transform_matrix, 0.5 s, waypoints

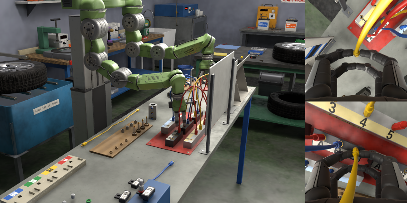R 561 -133 44, 11 4 -99, 42 -91 0, 9, tips 19 -12 131, 18 12 131, -18 5 130, -18 -5 130. L 583 202 181, 9 -10 -99, -73 -68 0, 9, tips 18 13 131, 18 -12 131, -18 -4 130, -18 6 130. Base. Camera 1134 -1559 720, -43 84 -34, 89 46 1
right matrix: 0.902 0.418 0.106 0.561 0.416 -0.908 0.045 -0.133 0.115 0.004 -0.993 0.044; gripper: 0.009; thumb: 0.019 -0.012 0.131; index: 0.018 0.012 0.131; middle: -0.018 0.005 0.130; ring: -0.018 -0.005 0.130
left matrix: 0.675 -0.732 0.094 0.583 -0.724 -0.682 -0.103 0.202 0.139 0.001 -0.990 0.181; gripper: 0.009; thumb: 0.018 0.013 0.131; index: 0.018 -0.012 0.131; middle: -0.018 -0.004 0.130; ring: -0.018 0.006 0.130
base: 0.000 0.000 0.000

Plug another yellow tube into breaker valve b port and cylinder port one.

right matrix: 0.904 0.419 0.090 0.554 0.417 -0.908 0.041 -0.134 0.099 0.001 -0.995 0.025; gripper: 0.000; thumb: 0.018 0.009 0.116; index: 0.018 -0.019 0.106; middle: -0.018 -0.022 0.107; ring: -0.018 0.023 0.106
left matrix: 0.675 -0.731 0.094 0.584 -0.724 -0.682 -0.103 0.202 0.139 0.001 -0.990 0.181; gripper: 0.000; thumb: 0.018 0.004 0.126; index: 0.016 0.004 0.121; middle: -0.018 0.010 0.121; ring: -0.018 -0.008 0.121
